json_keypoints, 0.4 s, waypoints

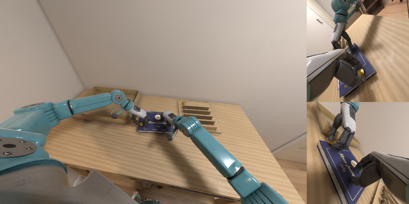R 516 157 45, 18 24 -95, 56 77 30, 20, tips 15 30 124, 21 65 126, 4 65 125. L 443 283 43, 0 0 -100, -43 90 0, 31, tips 15 -23 124, 24 -70 126, 6 -69 125. Base. Head 28 42. Camera 143 38 560, 66 35 -67, 47 -88 0
{"right": {"points": [495.1, 128.2, 159.6, 504.9, 141.9, 39.1, 527.5, 172.9, 51.2], "thumb": [15.2, 29.6, 123.9], "index": [20.9, 64.7, 125.7], "middle": [3.9, 64.9, 125.1]}, "left": {"points": [443.4, 283.2, 163.0, 432.2, 306.5, 43.1, 454.3, 260.4, 42.9], "thumb": [14.6, -23.4, 124.3], "index": [24.0, -69.6, 125.6], "middle": [6.4, -69.5, 125.1]}, "base": [0.0, 0.0, 0.000], "head": [0.487, 0.732]}

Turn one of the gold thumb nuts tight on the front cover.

{"right": {"points": [494.8, 127.5, 139.7, 499.6, 134.2, 16.8, 531.2, 177.2, 33.0], "thumb": [16.8, 14.4, 126.4], "middle": [3.9, 65.1, 125.5]}, "left": {"points": [453.9, 273.6, 160.6, 442.8, 295.8, 40.4, 465.7, 250.2, 40.7], "thumb": [15.4, -23.4, 124.4], "index": [23.8, -69.8, 124.9], "middle": [5.9, -69.5, 125.1]}, "base": [0.1, 0.0, 0.000], "head": [0.485, 0.733]}
